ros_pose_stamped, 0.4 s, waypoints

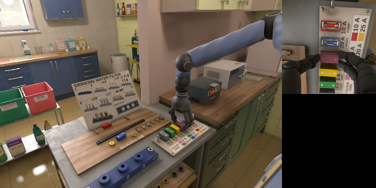R 645 -331 36, 0 -1 -100, -100 -5 0, 46, tips 0 -34 175, 15 34 177, -15 34 177. Base. Camera 107 311 596, 75 -52 -41, -59 -81 -4
pose: {position: {x: 0.6448, y: -0.3310, z: 0.0355}, orientation: {x: 0.726, y: -0.688, z: 0.002, w: 0.002}}
gripper: {position: 0.0458}
thumb: {thumb_x: 0.0000, thumb_y: -0.0344, thumb_z: 0.1750}
index: {index_x: 0.0152, index_y: 0.0341, index_z: 0.1774}
middle: {middle_x: -0.0152, middle_y: 0.0337, middle_z: 0.1774}
base: {forward: 0.0000, left: 0.0000, turn_left: 0.000}

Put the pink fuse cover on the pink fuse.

pose: {position: {x: 0.6434, y: -0.3317, z: 0.0294}, orientation: {x: 0.727, y: -0.687, z: -0.001, w: 0.004}}
gripper: {position: 0.0300}
thumb: {thumb_x: 0.0000, thumb_y: -0.0349, thumb_z: 0.1748}
index: {index_x: 0.0152, index_y: 0.0336, index_z: 0.1774}
middle: {middle_x: -0.0152, middle_y: 0.0331, middle_z: 0.1774}
base: {forward: 0.0000, left: 0.0000, turn_left: 0.001}
